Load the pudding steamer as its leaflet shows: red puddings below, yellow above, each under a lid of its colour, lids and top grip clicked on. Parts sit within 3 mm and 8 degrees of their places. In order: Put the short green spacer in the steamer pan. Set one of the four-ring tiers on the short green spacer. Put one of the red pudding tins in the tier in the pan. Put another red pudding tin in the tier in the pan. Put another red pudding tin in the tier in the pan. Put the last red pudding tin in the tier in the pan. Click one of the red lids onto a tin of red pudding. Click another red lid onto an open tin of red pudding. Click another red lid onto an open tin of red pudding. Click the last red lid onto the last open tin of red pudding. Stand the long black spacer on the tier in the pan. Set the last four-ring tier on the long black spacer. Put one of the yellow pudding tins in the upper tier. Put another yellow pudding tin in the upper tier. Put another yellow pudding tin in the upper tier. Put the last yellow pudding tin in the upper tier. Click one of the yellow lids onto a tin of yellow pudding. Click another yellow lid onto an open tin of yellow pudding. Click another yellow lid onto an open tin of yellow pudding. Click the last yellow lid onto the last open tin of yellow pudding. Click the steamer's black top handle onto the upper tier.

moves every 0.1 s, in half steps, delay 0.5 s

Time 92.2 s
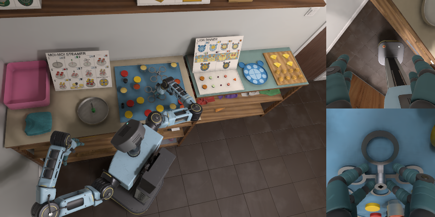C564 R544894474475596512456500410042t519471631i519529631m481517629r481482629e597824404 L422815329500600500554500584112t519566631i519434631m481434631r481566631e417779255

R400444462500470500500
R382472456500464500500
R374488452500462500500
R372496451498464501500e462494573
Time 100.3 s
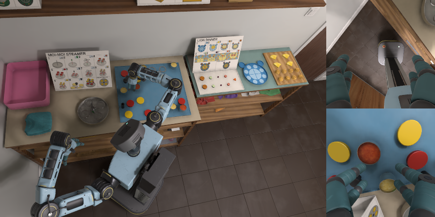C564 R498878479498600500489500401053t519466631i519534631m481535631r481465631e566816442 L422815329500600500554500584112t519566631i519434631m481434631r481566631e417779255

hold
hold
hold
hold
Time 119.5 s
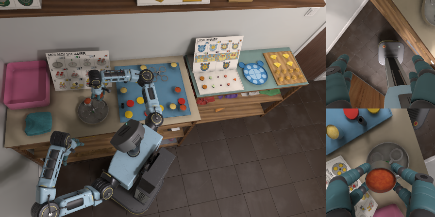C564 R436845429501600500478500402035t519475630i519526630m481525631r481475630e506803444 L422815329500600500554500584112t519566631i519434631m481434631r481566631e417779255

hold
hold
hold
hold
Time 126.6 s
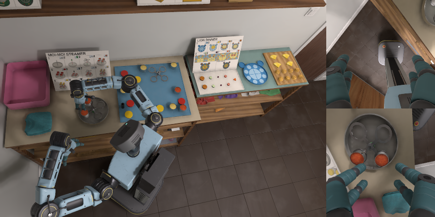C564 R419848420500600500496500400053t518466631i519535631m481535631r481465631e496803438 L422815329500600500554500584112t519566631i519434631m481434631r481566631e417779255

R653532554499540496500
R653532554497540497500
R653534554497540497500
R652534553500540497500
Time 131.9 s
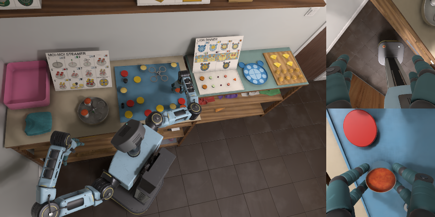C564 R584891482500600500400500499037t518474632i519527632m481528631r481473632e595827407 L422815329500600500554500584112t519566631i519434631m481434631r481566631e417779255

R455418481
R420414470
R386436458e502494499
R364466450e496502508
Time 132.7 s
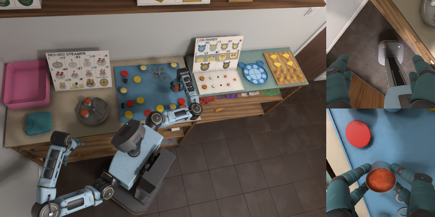C564 R575878479500600501400500499033t519476630i519525631m481526631r481475631e597823405 L422815329500600500554500584112t519566631i519434631m481434631r481566631e417779255

R347496436e466494568
R347498433e455494577
R347498433
R348496432
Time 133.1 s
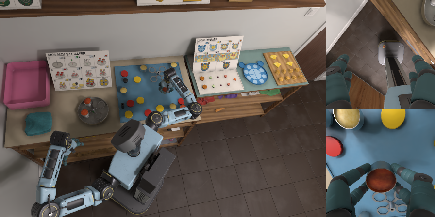C564 R550875470501600501400501499033t519476630i519525631m481526631r481475631e595824409 L422815329500600500554500584112t519566631i519434631m481434631r481566631e417779255

R350498430
R350498428
R350498428
R350496428
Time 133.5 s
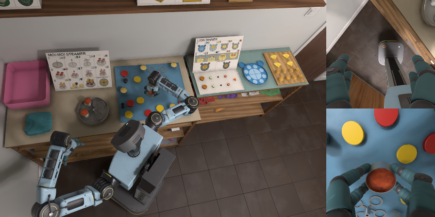C564 R524875459501600501400501499033t519476630i519525631m481526631r481475631e588822422 L422815329500600500554500584112t519566631i519434631m481434631r481566631e417779255

R354482427
R360464427
R375432433
R391402442e378450517
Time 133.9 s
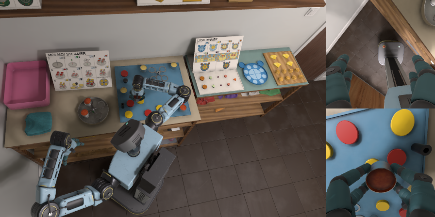C564 R498875448501600501400501499033t519476630i519525631m481526631r481475631e571817439 L422815329500600500554500584112t519566631i519434631m481434631r481566631e417779255

R404378448
R409372451
R401394445
R390430438
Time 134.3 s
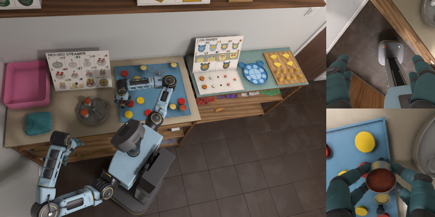C564 R474872436501600501400501499033t519476630i519525631m481526631r481475631e546812449 L422815329500600500554500584112t519566631i519434631m481434631r481566631e417779255

R392472437
R405506444
R437518462e438496479
hold
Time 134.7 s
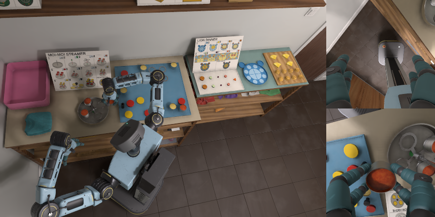C564 R457852427501600501400501499033t519476630i519525631m481526631r481475631e527802449 L422815329500600500554500584112t519566631i519434631m481434631r481566631e417779255

hold
hold
hold
hold
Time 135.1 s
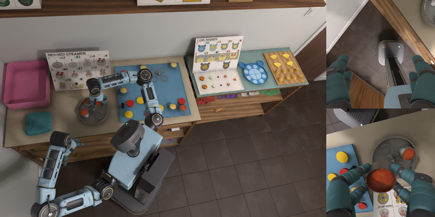C564 R439847417501600500400501499033t519476630i519525631m481526631r481475631e508799444 L422815329500600500554500584112t519566631i519434631m481434631r481566631e417779255

hold
Ri501477492m501476491r501522492
R503500500500502500500
hold
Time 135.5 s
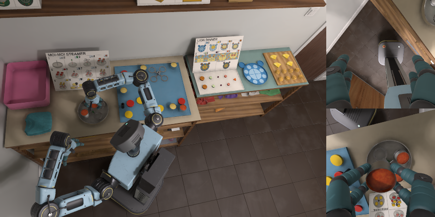C564 R437848416500600500400500499033t519476630i519525631m481526631r481475631e508799443 L422815329500600500554500584112t519566631i519434631m481434631r481566631e417779255

hold
hold
R506516498
R509536498
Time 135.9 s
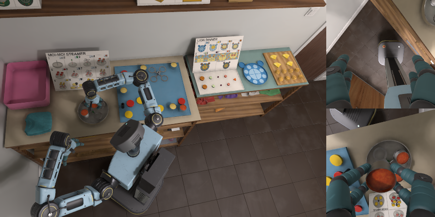C564 R436848416500600500400500499033t519476630i519525631m481526631r481475631e508799443 L422815329500600500554500584112t519566631i519434631m481434631r481566631e417779255

R507566499
R504586499i501477492m501476491r501522492
R504600499i501477492m501476491r501522492
R503602497i501477492m501476491r501522492e495534504
R503596497i501477492m501476491r501522492
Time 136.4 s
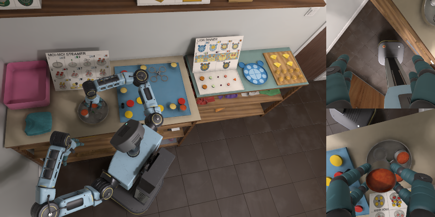C564 R437850416500600500400500499033t519476630i519525631m481526631r481475631e508800444 L422815329500600500554500584112t519566631i519434631m481434631r481566631e417779255

R503584497i501477492m501476491r501522492
R503564500i501477492m501476491r501522492
R503546500t499513497i501477492m501476491r501522492
R503524500i501477492m501476491r501522492
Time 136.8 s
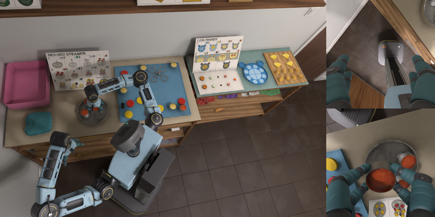C564 R437865416501600500400501500033t519476630i519525631m481526631r481475631e508807445 L422815329500600500554500584112t519566631i519434631m481434631r481566631e417779255

Ri501477492m501476491r501522492
Ri501478492m501476491r501523492
Ri502478492m501476491r502523492
Ri502478492m501476491r502522492
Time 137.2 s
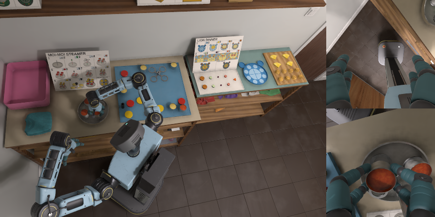C564 R437879416501600500400501500033t519476630i519525631m481526631r481475631e507811445 L422815329500600500554500584112t519566631i519434631m481434631r481566631e417779255

Ri502478492m502476491r502522492
R500500497i502478492m502476491r502522492
R500502497500498500500i502478492m502476491r502523492
R500504497i502478492m502476491r502523492
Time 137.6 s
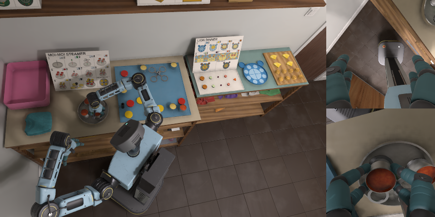C564 R437881416500600500400500499033t518475631i519525631m481526631r481475631e507812445 L422815329500600500554500584112t519566631i519434631m481434631r481566631e417779255

R502506499i502478492m502476491r502522492
R503510500i502478492m502476491r502522492
R503512500i502478492m502476491r502522492
R503512500i502478492m502476491r502523492
R502512499i502478492m502476491r502523492
R502512499i502478492m502476491r502522492
R502512499i502478492m502476491r502522492
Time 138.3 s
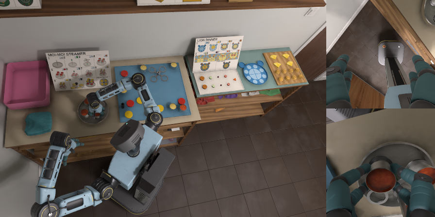C564 R437882416500600500400500499033t518475631i519525631m481526631r481475631e506812445 L422815329500600500554500584112t519566631i519434631m481434631r481566631e417779255

R502508499i502478492m502476491r502522492
Ri502478492m502476491r502522492
Ri502478492m502476491r502522492
Ri502478492m502476491r502523492
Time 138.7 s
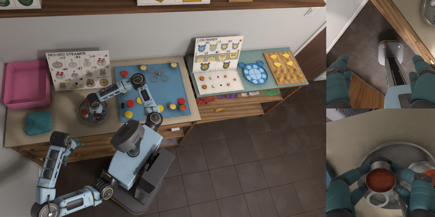C564 R437885416500600500400500499033t518475631i519525631m481526631r481475631e506814445 L422815329500600500554500584112t519566631i519434631m481434631r481566631e417779255

Ri502478492m502476491r502523492
Rt500510497i501483495m501482494r501517495
Rt500504500i500494499m500494499r500506499
Rt500499500i500501500m500501500r500499500
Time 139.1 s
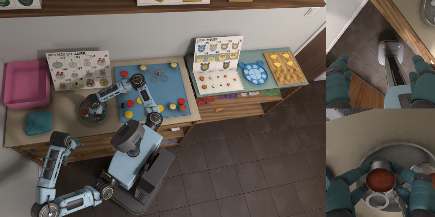C564 R437886416500600500400500499033t518475631i519525631m481526630r481475631e506814445 L422815329500600500554500584112t519566631i519434631m481434631r481566631e417779255

Rt500497500i500503500m500503500r500497500
Rt500495500i500505500m500505500r500495500
Rt500491500i500508500m500508500r500492500
Ri500508500m500507500r500493500
Rt500496500i500505500m500504500
Ri500502500r500498500
hold
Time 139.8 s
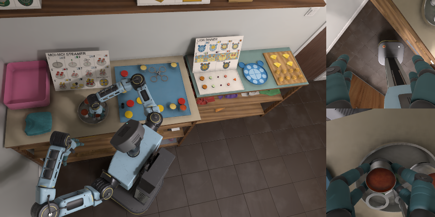C564 R437886416500600500400500499039t519473631i519528631m481528631r481472631e506814445 L422815329500600500554500584112t519566631i519434631m481434631r481566631e417779255

R503494500
R506468500
R507434502500502500500
R511394504e518452503
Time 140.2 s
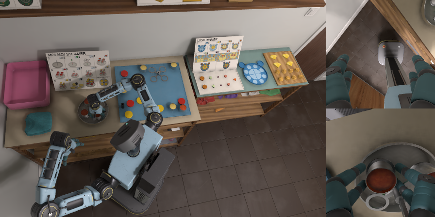C564 R437886416500600500400500499053t519465631i519535631m481535631r481465631e506814445 L422815329500600500554500584112t519566631i519434631m481434631r481566631e417779255

R514368507500504500500
R522354510500506500500
R534360516500508500500
R567406535499516498500
R600458554500524497500
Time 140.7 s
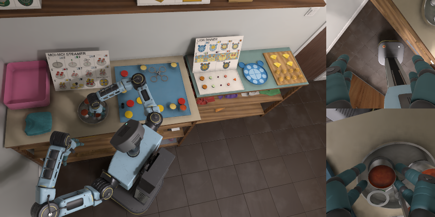C564 R438880416500600500400500499053t519465631i519535631m481535631r481465631e508810446 L422815329500600500554500584112t519566631i519434631m481434631r481566631e417779255

R626502569500532497500e633520521
R636520574500534497500e642526511
R636528574499534498500
R636530571499534498500
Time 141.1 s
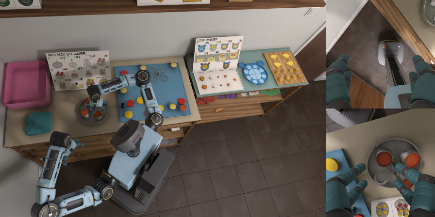C564 R442856418499600500400499503053t519466631i519535631m481535631r481465631e515802447 L422815329500600500554500584112t519566631i519434631m481434631r481566631e417779255

R636530571500536497500
R637528573500536497500
R637528573500536497500
R637530573500534497500
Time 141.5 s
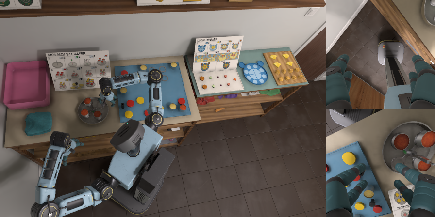C564 R462855430499600500402499521053t519465631i519535631m481535631r481465631e540807449 L422815329500600500554500584112t519566631i519434631m481434631r481566631e417779255

R636530571500534497500e603544426
R636530571502534496500e590542424
R634530573502534496500
R637530573502536496500
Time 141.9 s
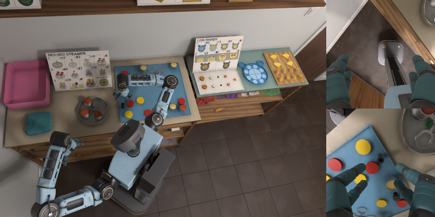C564 R485861443499600500409499540053t519465631i519535631m481535631r481465631e564815442 L422815329500600500554500584112t519566631i519434631m481434631r481566631e417779255

R637530573500536497500
R637530573502534499500e540516442
R637528573502534499500e531516450
R637528573503534497500e522516461
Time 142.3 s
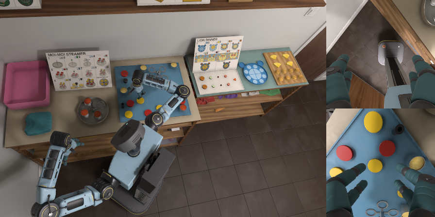C564 R508866456499600499419499558053t519465631i519535631m481535631r481465631e581823429 L422815329500600500554500584112t519566631i519434631m481434631r481566631e417779255

R637528573502534496500
R635530570502534496500
R618526560502530499500
R597520549503526497500
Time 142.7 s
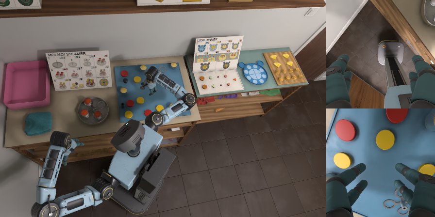C564 R531871469499600499432500573053t519465631i519535631m481535631r481465631e589826419 L422815329500600500554500584112t519566631i519434631m481434631r481566631e417779255

R561510529
R530504514
hold
hold
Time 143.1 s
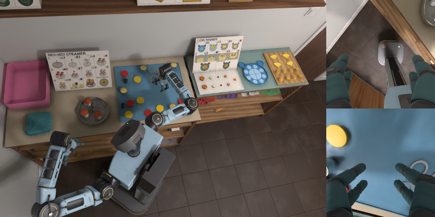C564 R554876482499600499448501586053t519465631i519535631m481535631r481465631e591826415 L422815329500600500554500584112t519566631i519434631m481434631r481566631e417779255

hold
B500501499
B498507490
B495518474
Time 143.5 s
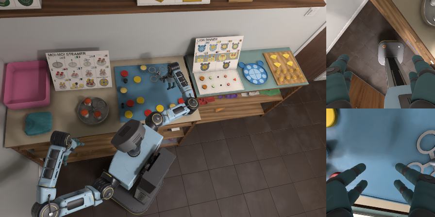C564 R563878487500600500456500590053t519465631i519535631m481535631r481465631e591826416 L422815329500600500554500584112t519566631i519434631m481434631r481566631e417779255

B493530455
B491539443
B490543437
B490541440
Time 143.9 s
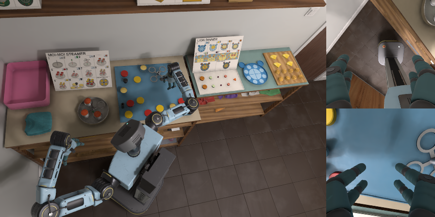C564 R564878487500600500456500590053t519466631i519535631m481535631r481465631e592826414 L422815329500600500554500584112t519566631i519434631m481434631r481566631e416779255

B492535449
B494524464
B497511482
hold
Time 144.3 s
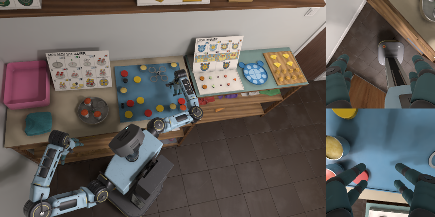C564 R581878466500600500469500595053t519465631i519535631m481535631r481465631e600826387 L419815328500600500565500576112t519566631i519434631m481434631r481566631e402780256

hold
hold
hold
hold
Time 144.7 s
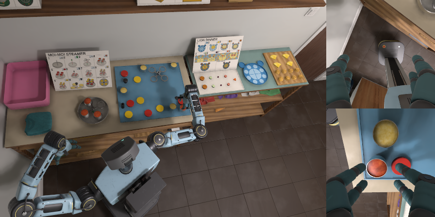C564 R594878443500600500482500598053t519465631i519535631m481535631r481465631e602826367 L416815328500600500574500567112t519566631i519434631m481434631r481566631e392779259

hold
hold
hold
R499516498
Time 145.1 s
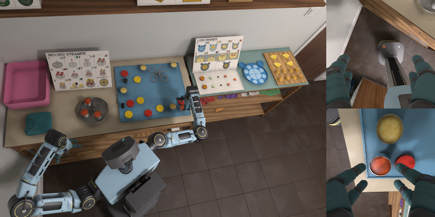C564 R595879444500600500482500598053t519465631i519535631m481535631r481465631e602826368 L417815330500600500574500567112t519566631i519434631m481434631r481566631e392779259

R495534497
R496550495
R497556497
R500548497
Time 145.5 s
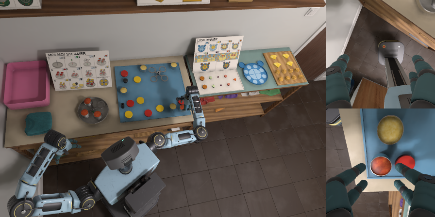C564 R595878444500600500482500598053t519465631i519535631m481535631r481465631e602826368 L417815329500600500574500567112t519566631i519434631m481434631r481566631e392779259

R500536497
R500520497
hold
hold
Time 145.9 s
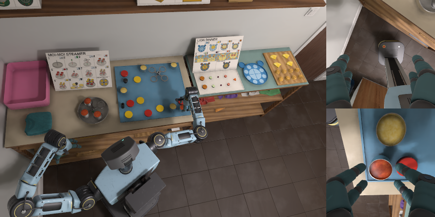C564 R594884444500600500482500598053t519465631i519535631m481535631r481465631e602826368 L417815329500600500574500567112t519566631i519434631m481434631r481566631e392779259

hold
hold
hold
R499498496
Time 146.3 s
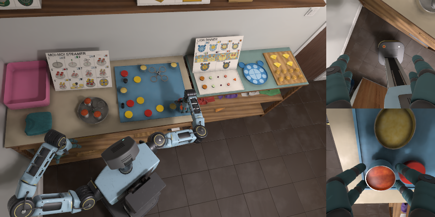C564 R594891444500600500482500598053t519465631i519535631m481535631r481465631e602826368 L417815329500600500574500567112t519566631i519434631m481434631r481566631e392779259

R499496496
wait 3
Rt500506500i500494500m500494500r500506500
Rt500512500i500488500m500488500r500512500
Rt500512500i500488500m500488500r500512500
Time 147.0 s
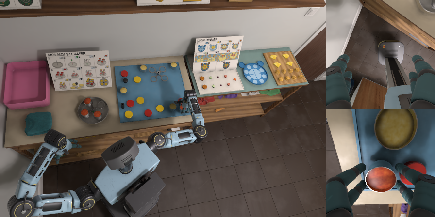C564 R594891443500600500482500598053t519465631i519535631m481535631r481465631e602826368 L417815329500600500574500567112t519566631i519434631m481434631r481566631e392779259

Rt500501500i500497500m500498500r500503500
Rt500506498i500489497m500491498r500508498
Rt500511496i500482494m500484495r500515495
R499494498
R492466496500498500500i500484495m500486496
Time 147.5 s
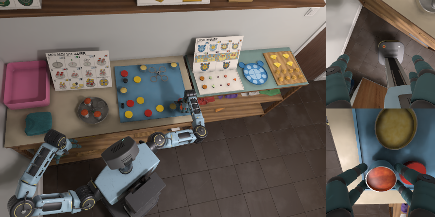C564 R594891443500600500482500598040t519473631i519529631m481528631r481472631e602826368 L417815329500600500574500567112t519566631i519434631m481434631r481566631e392779259

R483434496500496500500r500513496e502496496
R466398494500492500500e500496503
R446384495500488500500t499511497i500481494m500484495r500515495
R410404495500482500500t499513496i500479493m500482494r500518494
R376440495500474500500t499515496i500476492m500479493r500520493
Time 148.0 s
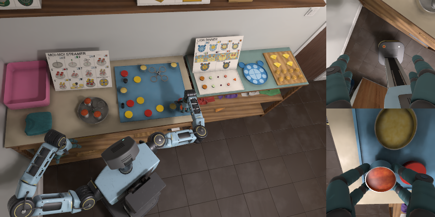C564 R594889443500600500481500598037t519474630i519527631m481525630r481475630e602826368 L417815329500600500574500567112t519566631i519434631m481434631r481566631e392779259

R353472496498470501500
R343488494498466501500t500514496e481492558
R342496492498466501500m500480493
R340498491498466501500
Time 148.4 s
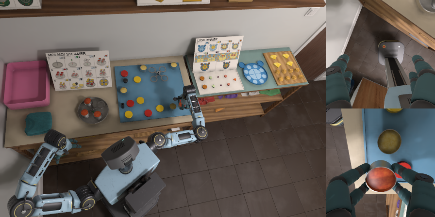C564 R586872443500600500475500597037t519474630i519527631m481525630r481476630e602825368 L417815329500600500574500567112t519566631i519434631m481434631r481566631e392779259

R342498492500468503500
R340498491500466503500
R342498492500466503500
R339498492501466502500
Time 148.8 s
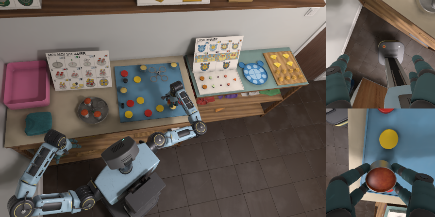C564 R560869442501600500457500590036t519474630i519527631m481525630r481476630e599823378 L417815329500600500574500567112t519566631i519434631m481434631r481566631e392779259

R339498492501466502500
R339498492500466503500
R339496492500466503500e387466580
R342498492500466503500
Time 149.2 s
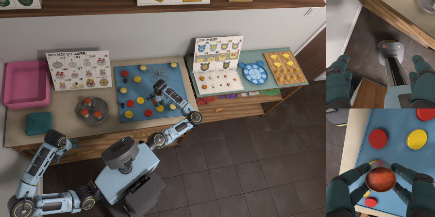C564 R533869441501600500440501580036t519474630i519527631m481525630r481476630e591818392 L417815329500600500574500567112t519566631i519434631m481434631r481566631e392779259

R342496492501468502500
R343492491501468502500
R347470493503468503500
R357444492501470504500
